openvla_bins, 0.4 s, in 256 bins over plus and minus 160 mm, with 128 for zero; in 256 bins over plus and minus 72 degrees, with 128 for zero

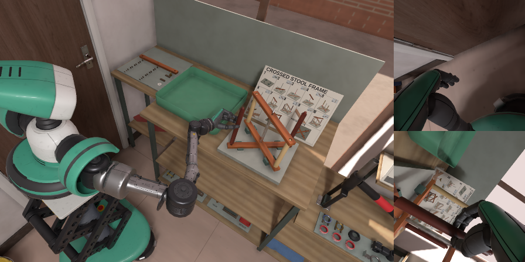R 184 -34 1088, 98 19 9, 8 -73 68, 16, tips 15 31 124, 24 62 125, 7 62 125, -10 43 55, -22 42 51. L -850 435 1563, 35 78 52, 90 -13 -41, 96, tips 15 12 123, 21 -106 124, 4 -106 125, -13 -107 122, -28 -104 102. Base. Camera 1829, 6 -66 -75

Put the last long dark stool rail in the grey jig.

129 127 132 128 128 128 2 129 127 128 128 128 128 128 128 128 128 128 128 128 128 128 128 128 128 128 128 128 255 128 128 128 128 128 128 128 128 128 128 128 128 128 128 128 128 128 128
